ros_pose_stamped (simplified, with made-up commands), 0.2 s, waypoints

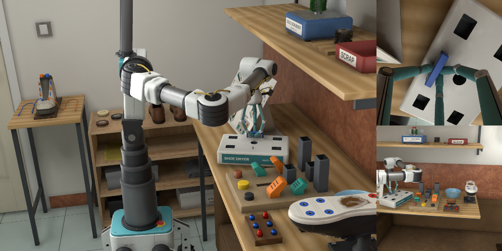R 521 -165 81, 4 1 -100, -27 -96 -3, 7, tips 0 -18 199, 6 3 197, -5 3 198. Base. Camera 203 -1986 888, 2 92 -38, 100 -5 -5
pose: {position: {x: 0.5207, y: -0.1652, z: 0.0806}, orientation: {x: -0.990, y: 0.138, z: -0.021, w: 0.010}}
gripper: {position: 0.0071}
thumb: {thumb_x: 0.0000, thumb_y: -0.0179, thumb_z: 0.1987}
index: {index_x: 0.0056, index_y: 0.0029, index_z: 0.1974}
middle: {middle_x: -0.0046, middle_y: 0.0031, middle_z: 0.1978}
base: {forward: 0.0000, left: 0.0000, turn_left: 0.000}

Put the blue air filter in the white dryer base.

pose: {position: {x: 0.5208, y: -0.1657, z: 0.0694}, orientation: {x: -0.990, y: 0.138, z: -0.021, w: 0.009}}
gripper: {position: 0.0086}
thumb: {thumb_x: 0.0000, thumb_y: 0.0058, thumb_z: 0.1900}
index: {index_x: 0.0005, index_y: -0.0123, index_z: 0.1925}
middle: {middle_x: 0.0034, middle_y: -0.0137, middle_z: 0.1909}
